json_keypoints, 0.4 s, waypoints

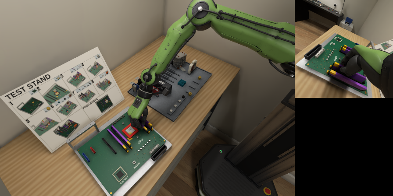R 455 -479 62, 0 18 -98, 100 7 2, 0, tips 15 39 124, 23 55 126, 7 54 125, -10 43 56. Base. Camera 685 -168 730, -41 -48 -78, -76 65 0
{"arm": {"points": [455.1, -501.0, 180.1, 445.2, -479.8, 62.0, 465.6, -478.3, 62.3], "thumb": [15.3, 39.1, 123.9], "index": [22.9, 54.7, 125.9], "middle": [7.0, 54.4, 124.7], "ring": [-9.9, 43.0, 55.9]}, "base": [0.0, 0.0, 0.000]}

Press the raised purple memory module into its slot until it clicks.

{"arm": {"points": [452.3, -506.7, 177.6, 442.8, -482.9, 59.9, 462.7, -481.3, 60.3], "thumb": [20.8, 76.7, 101.5], "index": [18.6, 32.6, 114.7], "middle": [4.3, 35.6, 113.2], "ring": [-9.9, 43.0, 55.8]}, "base": [-0.1, 0.0, 0.001]}
